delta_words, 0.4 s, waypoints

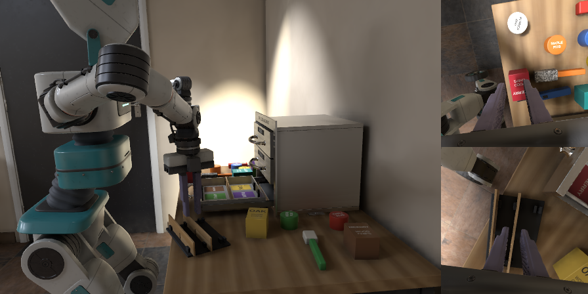R -92 346 841, 0 100 1, 90 0 45, 22. L -158 258 1378, 0 100 0, 100 0 7, 34. Base. Camera 417, -1 20 98, 100 4 0

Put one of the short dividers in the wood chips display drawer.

R down 26 away 1 tipaway 0 L down 1 B500500500
